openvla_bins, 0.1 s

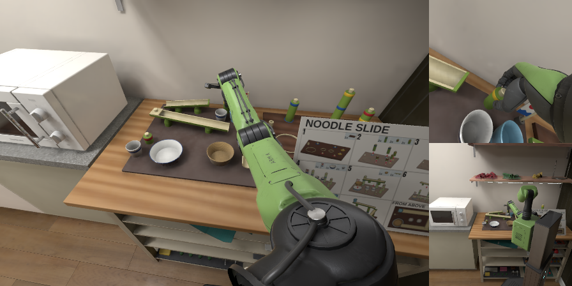R 62 -202 877, 3 59 81, 18 -80 58, 28, tips 15 24 124, 24 67 125, 6 68 125, -10 41 58. Base. Head -40 45. Camera 544, 0 -71 -70

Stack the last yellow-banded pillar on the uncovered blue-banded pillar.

127 124 124 128 128 128 36 128 128 128 128 128 128 128 128 128 128 128 128 128 128 128 128 128
